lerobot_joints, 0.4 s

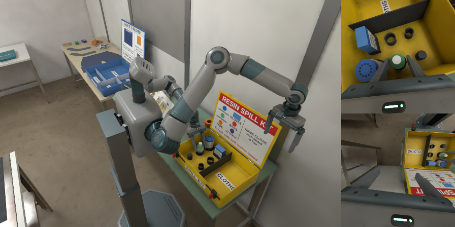R joints 137 -10 119 94 43 75 116, 541 -479 1345, 0 0 -100, 0 100 0, 128. L joints 70 30 -104 118 -117 48 -2, 438 -31 920, -4 -50 -87, -100 8 0, 62. Torso joints 855. Base. Camera -215 -876 2094, 35 70 -63, 88 -48 -4
{"right_j1.pos": 137.3, "right_j2.pos": -10.3, "right_j3.pos": 119.3, "right_j4.pos": 93.8, "right_j5.pos": 43.0, "right_j6.pos": 74.6, "right_j7.pos": 115.7, "right_grip.pos": 100, "left_j1.pos": 69.6, "left_j2.pos": 29.9, "left_j3.pos": -103.5, "left_j4.pos": 117.8, "left_j5.pos": -116.6, "left_j6.pos": 48.3, "left_j7.pos": -1.9, "left_grip.pos": 48, "t1.pos": 854.9, "forward.pos": 0.0, "left.pos": 0.0, "turn_left.pos": 0.0}

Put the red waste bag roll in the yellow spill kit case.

{"right_j1.pos": 137.3, "right_j2.pos": -10.3, "right_j3.pos": 119.3, "right_j4.pos": 93.8, "right_j5.pos": 43.0, "right_j6.pos": 74.6, "right_j7.pos": 115.7, "right_grip.pos": 100, "left_j1.pos": 73.4, "left_j2.pos": 33.0, "left_j3.pos": -101.9, "left_j4.pos": 122.0, "left_j5.pos": -112.5, "left_j6.pos": 50.2, "left_j7.pos": -2.2, "left_grip.pos": 48, "t1.pos": 854.7, "forward.pos": 0.0, "left.pos": 0.0, "turn_left.pos": 0.0}
